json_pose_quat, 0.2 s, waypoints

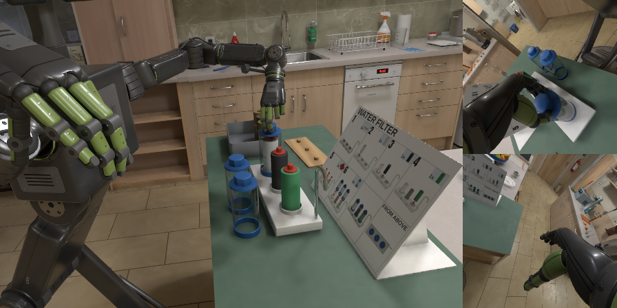R 309 -382 462, 0 0 -100, 100 0 0, 96, tips 15 -12 123, 21 106 124, 4 106 125, -13 107 122, -28 104 102. L 438 378 209, 3 0 -100, 8 100 1, 43, tips 19 -16 124, 24 -75 125, 5 -74 126, -10 -43 56, -22 -41 51. Base. Camera 543 -652 595, -21 88 -42, 98 19 -9
{"right": {"position": [0.309, -0.382, 0.462], "rotation": [0.001, -0.707, -0.707, 0.000], "gripper": 0.096, "thumb": [0.015, -0.012, 0.123], "index": [0.021, 0.106, 0.124], "middle": [0.004, 0.106, 0.125], "ring": [-0.013, 0.107, 0.122], "little": [-0.028, 0.104, 0.102]}, "left": {"position": [0.438, 0.378, 0.209], "rotation": [0.013, 0.043, 0.999, 0.003], "gripper": 0.043, "thumb": [0.019, -0.016, 0.124], "index": [0.024, -0.075, 0.125], "middle": [0.005, -0.074, 0.126], "ring": [-0.010, -0.043, 0.056], "little": [-0.022, -0.041, 0.051]}, "base": [0.000, 0.000, 0.000]}

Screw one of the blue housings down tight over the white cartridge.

{"left": {"position": [0.438, 0.379, 0.209], "rotation": [0.013, 0.045, 0.999, 0.003], "gripper": 0.061, "thumb": [0.016, -0.007, 0.124], "index": [0.024, -0.086, 0.125], "middle": [0.006, -0.086, 0.126], "ring": [-0.010, -0.042, 0.060], "little": [-0.022, -0.040, 0.054]}}
